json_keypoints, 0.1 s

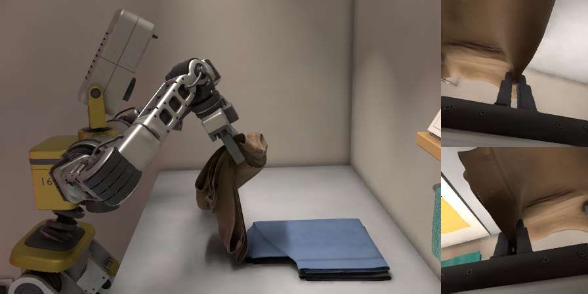R 422 -216 1037, 46 13 -88, -11 99 9, 8. L 416 -75 1036, 67 -10 -74, 3 99 -11, 10. Base. Camera 492 -1367 1350, -9 97 -24, 100 8 -4
{"right": {"points": [367.2, -231.6, 1142.2, 423.5, -229.6, 1035.2, 420.2, -201.5, 1037.8]}, "left": {"points": [336.7, -63.5, 1125.0, 416.9, -60.3, 1034.5, 416.0, -90.1, 1037.7]}, "base": [0.0, 0.0, 0.000]}

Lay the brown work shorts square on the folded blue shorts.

{"right": {"points": [391.5, -230.2, 1131.0, 447.7, -226.3, 1024.4, 445.0, -202.1, 1026.6]}, "left": {"points": [360.1, -61.9, 1113.8, 440.5, -60.9, 1023.8, 439.7, -86.2, 1026.5]}, "base": [-0.2, 0.0, 0.000]}
